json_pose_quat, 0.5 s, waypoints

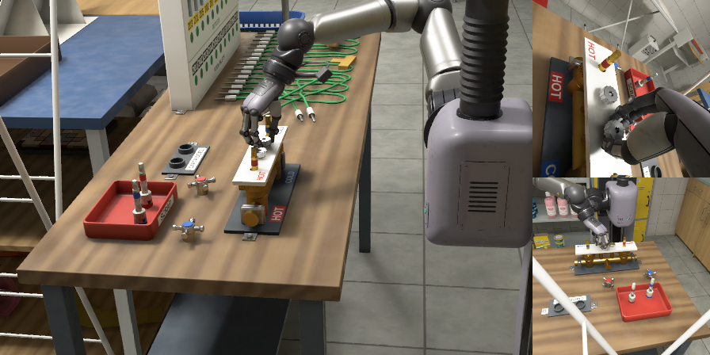R 423 -171 911, -1 0 -100, 70 71 -1, 19, tips 11 23 104, 20 54 105, 5 55 105, -8 35 47. Base. Camera 168 1147 1495, 17 -88 -44, -99 -16 -6
{"arm": {"position": [0.423, -0.171, 0.911], "rotation": [0.004, -0.377, -0.926, 0.002], "gripper": 0.019, "thumb": [0.011, 0.023, 0.104], "index": [0.020, 0.054, 0.105], "middle": [0.005, 0.055, 0.105], "ring": [-0.008, 0.035, 0.047]}, "base": [0.000, 0.000, 0.000]}

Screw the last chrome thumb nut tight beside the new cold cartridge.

{"arm": {"position": [0.424, -0.171, 0.911], "rotation": [0.002, -0.817, -0.577, 0.002], "gripper": 0.004, "thumb": [0.016, 0.037, 0.101], "index": [0.019, 0.048, 0.104], "middle": [0.005, 0.049, 0.102], "ring": [-0.008, 0.037, 0.047]}}
